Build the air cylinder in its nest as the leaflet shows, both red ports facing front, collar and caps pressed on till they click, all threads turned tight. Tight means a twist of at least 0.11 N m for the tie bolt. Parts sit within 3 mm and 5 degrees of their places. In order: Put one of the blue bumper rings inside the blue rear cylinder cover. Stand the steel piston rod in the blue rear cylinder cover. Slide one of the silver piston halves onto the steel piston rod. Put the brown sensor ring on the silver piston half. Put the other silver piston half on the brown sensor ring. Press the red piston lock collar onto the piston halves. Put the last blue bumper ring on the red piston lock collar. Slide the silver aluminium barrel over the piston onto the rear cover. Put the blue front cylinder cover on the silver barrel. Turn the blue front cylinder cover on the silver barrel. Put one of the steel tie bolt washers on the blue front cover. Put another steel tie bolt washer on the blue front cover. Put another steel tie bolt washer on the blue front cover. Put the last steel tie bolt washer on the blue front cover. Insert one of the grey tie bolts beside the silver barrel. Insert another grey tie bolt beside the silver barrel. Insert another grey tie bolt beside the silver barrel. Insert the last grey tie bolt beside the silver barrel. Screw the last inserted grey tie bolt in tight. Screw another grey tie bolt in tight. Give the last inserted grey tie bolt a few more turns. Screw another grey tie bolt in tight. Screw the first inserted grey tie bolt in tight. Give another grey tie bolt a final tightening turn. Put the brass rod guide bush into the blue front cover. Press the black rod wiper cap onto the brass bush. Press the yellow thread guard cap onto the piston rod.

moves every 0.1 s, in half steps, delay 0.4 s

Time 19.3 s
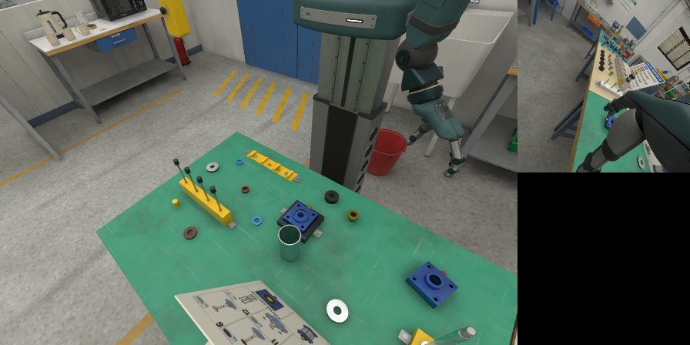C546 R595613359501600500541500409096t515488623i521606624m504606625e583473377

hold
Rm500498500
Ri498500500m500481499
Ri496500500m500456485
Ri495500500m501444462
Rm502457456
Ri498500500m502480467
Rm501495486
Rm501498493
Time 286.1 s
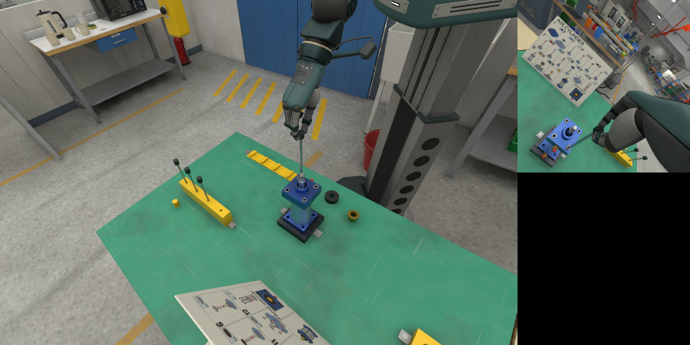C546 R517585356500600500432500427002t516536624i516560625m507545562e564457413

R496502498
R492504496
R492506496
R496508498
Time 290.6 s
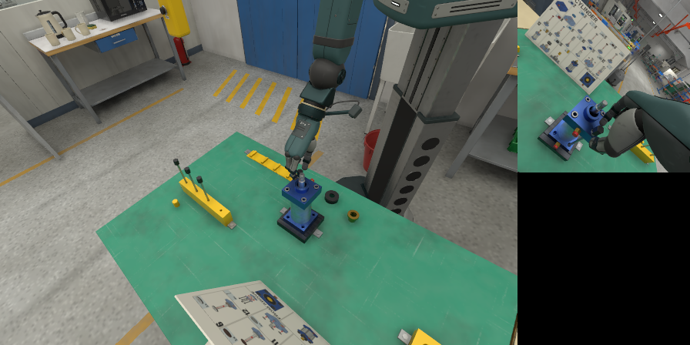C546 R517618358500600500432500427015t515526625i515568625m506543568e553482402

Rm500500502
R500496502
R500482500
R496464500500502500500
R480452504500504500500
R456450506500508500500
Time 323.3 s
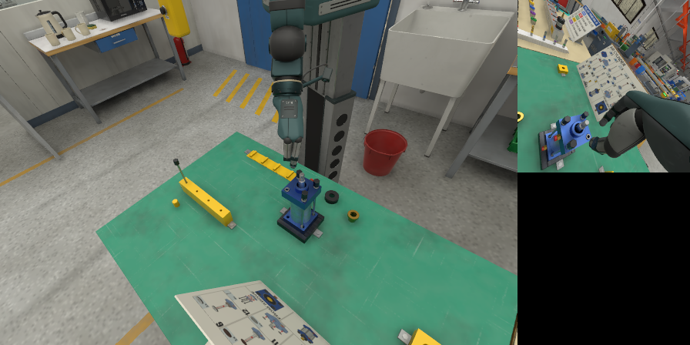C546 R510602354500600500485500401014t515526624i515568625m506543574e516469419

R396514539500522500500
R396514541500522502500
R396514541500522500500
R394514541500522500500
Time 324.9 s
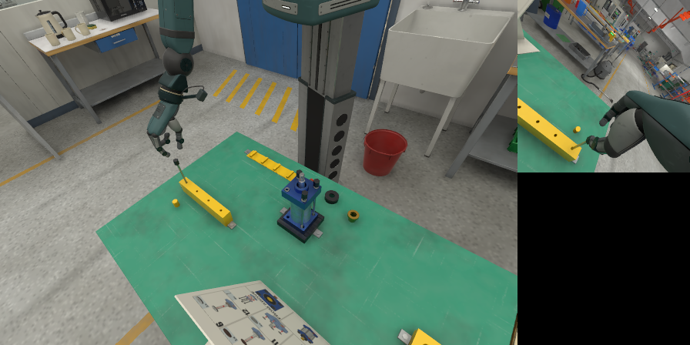C546 R428613384500600500430500429014t515526624i515568625m506543574e472481434

hold
hold
hold
hold
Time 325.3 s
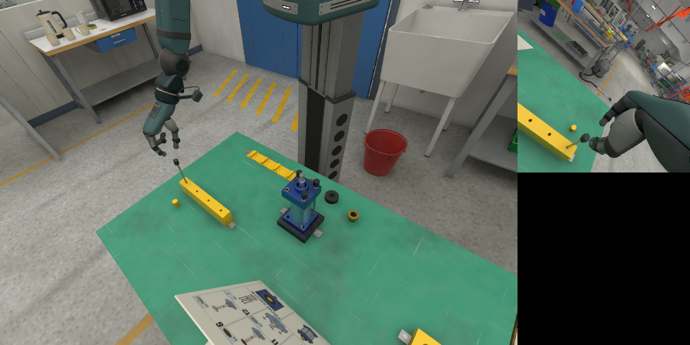C546 R425613385500600500428500431014t515526624i515568625m506543574e471482435

R500516500
R500532500
R500542498
R502542498
R502534500
R502524502
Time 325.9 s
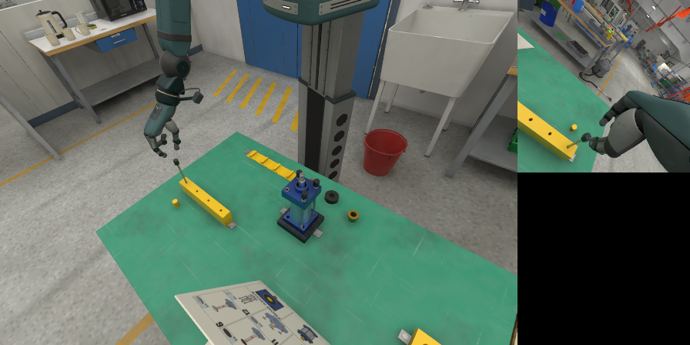C546 R425616385500600500428500430014t515526624i515568625m506543574e470483435

R500512500
hold
hold
hold
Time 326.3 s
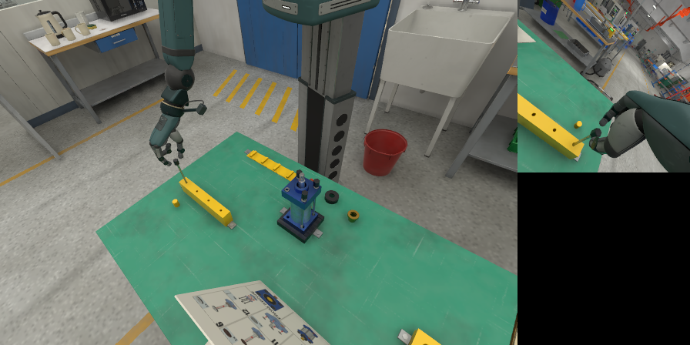C546 R425623385500600500428500430014t515526624i515568625m506543574e469490433

Rt500505500i500495500
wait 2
Rt500504500i501495500
Rt500504500i501495500
hold
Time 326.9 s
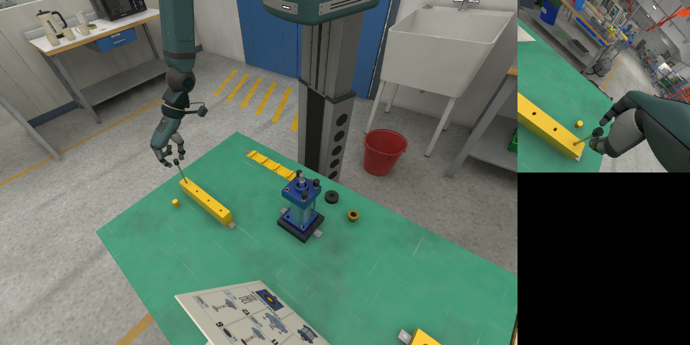C546 R425625385500600500428500430013t515527624i515567625m506543574e468491433

Rt500501499i500498499
Rt500505498i500495498m500500499
Rt500508497i501493497m500500497
hold
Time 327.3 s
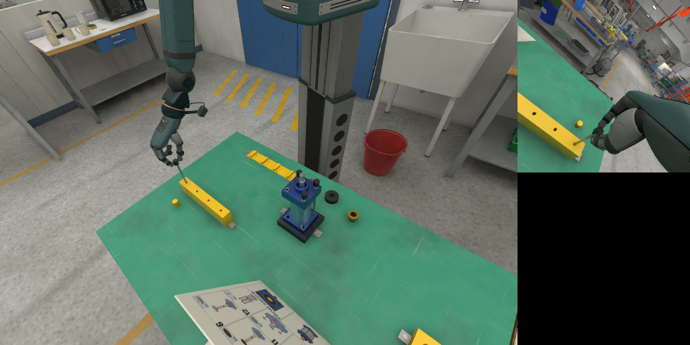C546 R425625385500600500428500430005t516532624i516561626m506543574e468491433

Rm500500497
Rm500500497
Rt501506499m500500497
Rm500500497
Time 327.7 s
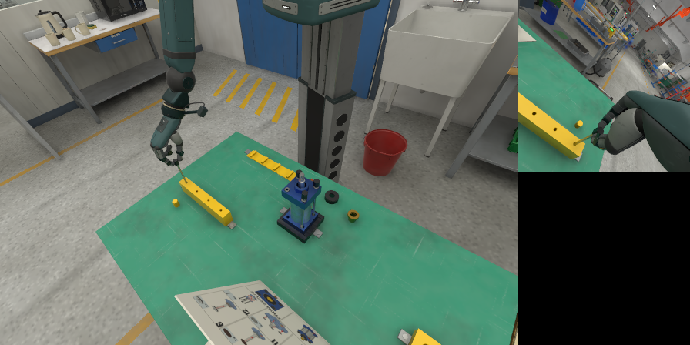C546 R425625385500600500428500430004t516533624i516560625m506544573e468491433

hold
R500496500m500500497
R500488500
R500476500
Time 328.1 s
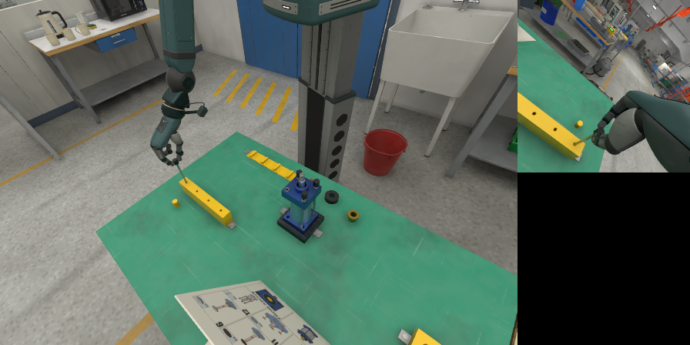C546 R425625385500600500428500430003t515534624i516559625m506544569e468491433

R500464500t502506498m500500497
R500452500
R500442502
R508434498502498500500m500501499
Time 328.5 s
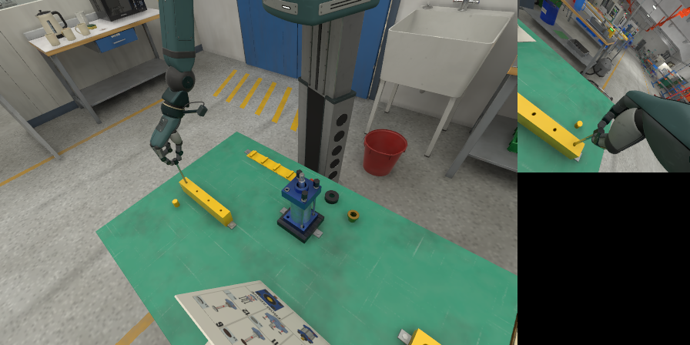C546 R425624385500600500428500430003t515534624i516559625m506544566e469491433

R520426490502494500500
R542430480500490500500
R568442469500486500500
R584454461500484498500
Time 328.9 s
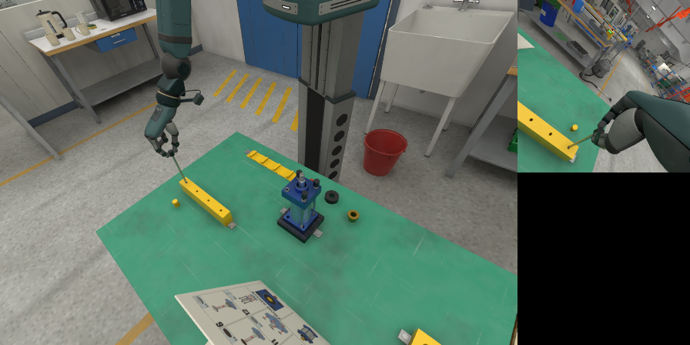C546 R425614385500600500428500430003t516534624i516559625m507544563e471482435

R588456457500482498500
R591456455500480500500
R592456457500480500500
R592456457500480498500
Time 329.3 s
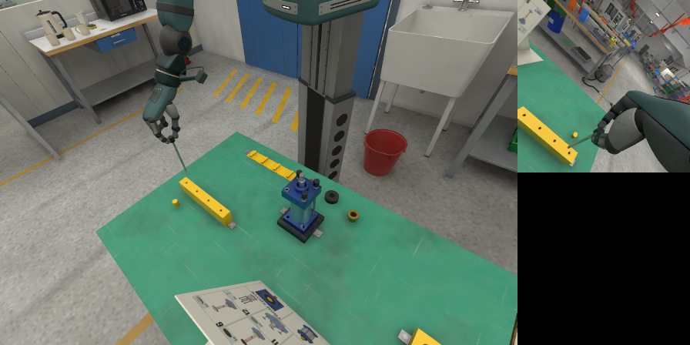C546 R434599381499600500433499425003t516534624i516559625m507545563e479469436

R593456455500480498500
R593458455500480498500
R592460457500480500500
R594462457500478500500
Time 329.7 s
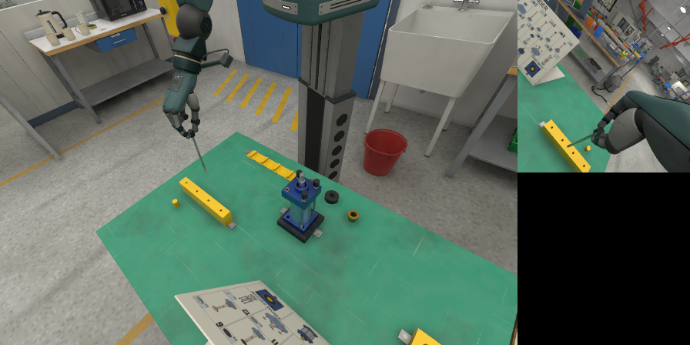C546 R453590373499600500445499417003t516534624i516559625m507545563e490461435

R597464455500478498500
R599472453500480498500
R599482453500478498500
R597500455500478500500
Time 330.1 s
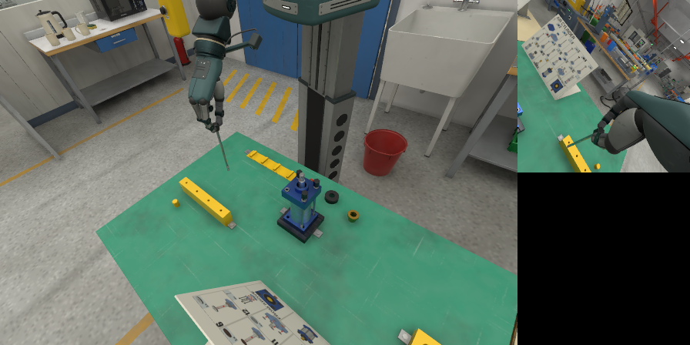C546 R472581364499600500458500409003t516534624i516559625m507545563e501454435

R594520457500480500500
R574536469500486498500
R542542480500492498500
R518534492
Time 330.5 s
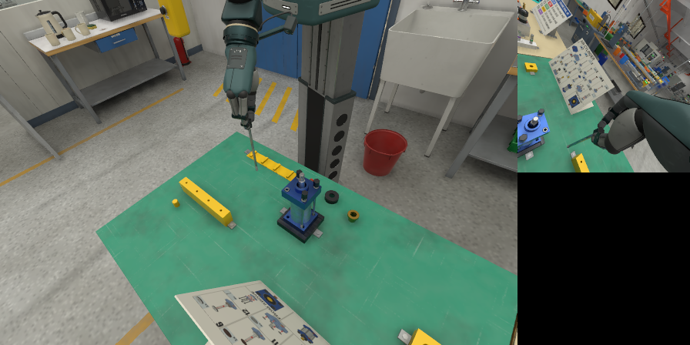C546 R492575355500600500473500404003t516534624i516559625m507545563e511452434

hold
R504502502498500500500
hold
hold
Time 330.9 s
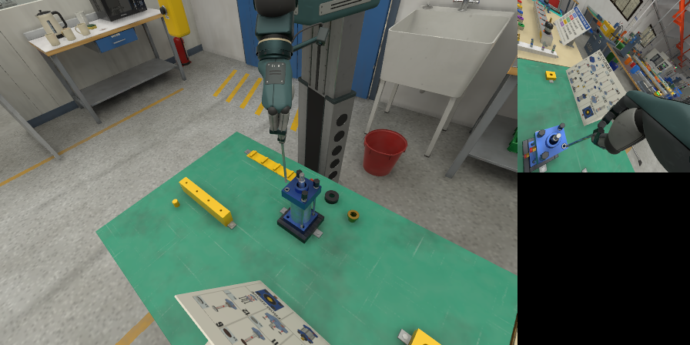C546 R507581348500600501484501401003t516534624i516559625m507545563e517457428

R500504500
R500510500
R500510500
R500508500
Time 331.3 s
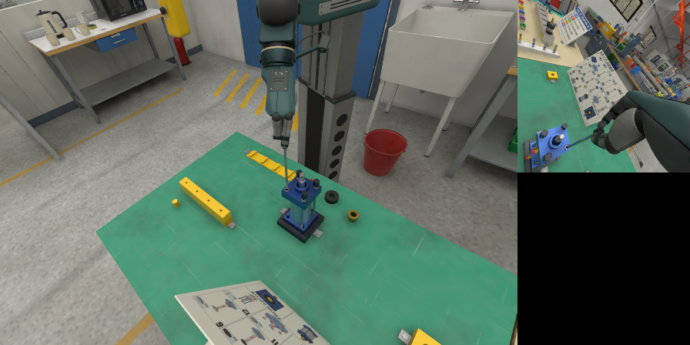C546 R508583348500600500484500401003t516534624i516559625m507545563e517458426

R500508502
R500508502
hold
R500502500
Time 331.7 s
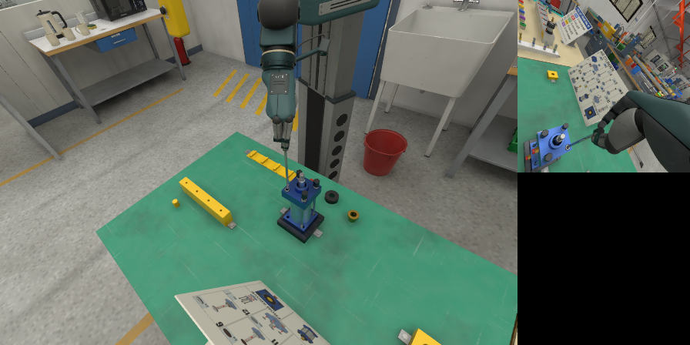C546 R508585348500600500484500401003t516534624i516559625m507545563e517459426

hold
hold
hold
R500510500
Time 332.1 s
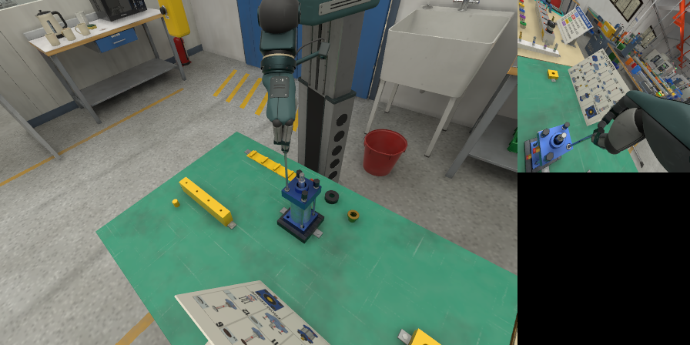C546 R508587348500600500484500401003t516534624i516559625m507545563e517460425

R500524500
R502538498
R502546498
R500552498
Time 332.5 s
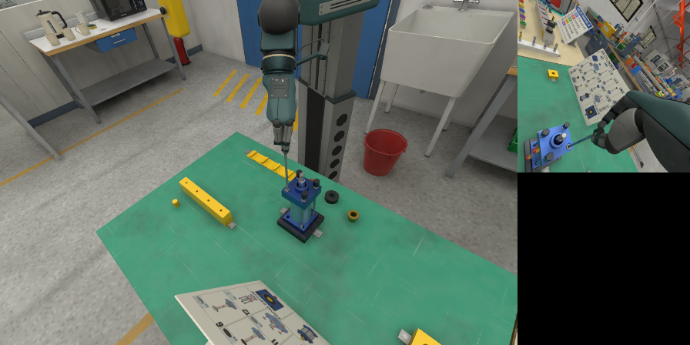C546 R508587348500600500484500401003t516534624i516559625m507545563e517460425

R500558502
R500560502
R500560500
R500558500
